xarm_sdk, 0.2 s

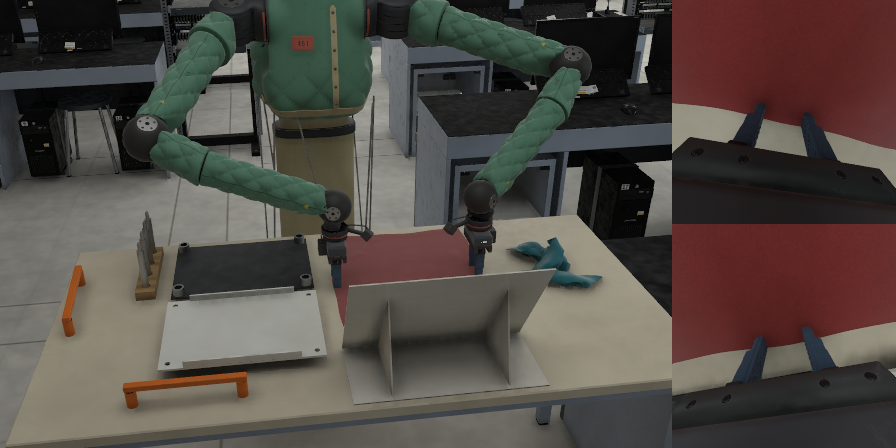R 657 -10 14, 0 0 -100, 100 -1 0, 48. L 659 368 14, 0 0 -100, -100 1 0, 49. Base. Camera 2310 -169 1029, -88 9 -46, 11 99 -2
right.set_servo_cartesian([657.1, -9.7, 13.6, 179.9, 0.0, 89.7])
right.set_gripper_position(374)
left.set_servo_cartesian([658.8, 368.0, 13.6, -179.8, 0.1, -90.6])
left.set_gripper_position(376)
base.move(0.0, 0.0, 0.0)

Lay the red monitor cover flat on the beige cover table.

right.set_servo_cartesian([655.5, -10.1, 8.1, 180.0, 0.0, 89.7])
right.set_gripper_position(375)
left.set_servo_cartesian([658.0, 367.4, 8.9, -179.9, 0.0, -90.6])
left.set_gripper_position(378)
base.move(-0.1, 0.0, 0.0)
